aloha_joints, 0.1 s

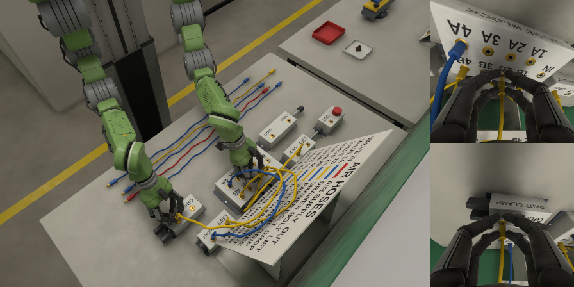R joints 16 -20 68 59 159 100 36, 571 -294 75, 43 4 -90, -15 99 -2, 4, tips 19 -10 146, 18 10 147, -18 12 147, -18 -11 147. L joints -28 29 16 63 126 109 96, 653 -15 86, 42 14 -90, -28 96 2, 5, tips 18 10 146, 18 -10 147, -18 -12 147, -18 11 147. Torso joints 754. Base. Camera 903 -415 939, -41 38 -83, 69 72 -1
[-0.487, 0.506, 0.281, 1.107, 2.206, 1.903, 1.675, 0.04, 0.018, 0.010, 0.146, 0.018, -0.010, 0.147, -0.018, -0.012, 0.147, -0.018, 0.011, 0.147, 0.273, -0.349, 1.190, 1.030, 2.768, 1.739, 0.622, 0.03, 0.019, -0.010, 0.146, 0.018, 0.010, 0.147, -0.018, 0.012, 0.147, -0.018, -0.011, 0.147, 0.754, 0.000, 0.000, 0.000]

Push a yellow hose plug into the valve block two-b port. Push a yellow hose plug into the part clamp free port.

[-0.487, 0.505, 0.279, 1.107, 2.208, 1.899, 1.678, 0.04, 0.018, 0.010, 0.146, 0.018, -0.010, 0.147, -0.018, 0.024, 0.124, -0.018, -0.024, 0.124, 0.272, -0.347, 1.188, 1.027, 2.768, 1.738, 0.622, 0.03, 0.019, -0.010, 0.146, 0.018, 0.010, 0.147, -0.018, -0.023, 0.125, -0.018, 0.023, 0.125, 0.754, 0.000, 0.000, 0.000]
